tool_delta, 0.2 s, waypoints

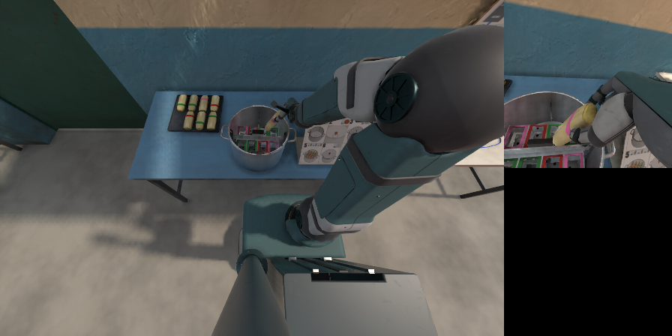R 114 560 498, -42 87 24, 49 -1 87, 26, tips 15 19 124, 15 74 125, 6 44 63. Base. Head 0 66. Camera 890, 0 91 41, 100 0 0

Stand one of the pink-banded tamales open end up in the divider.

R487487503510475476486t501508499i501492499 B500500500 E499500
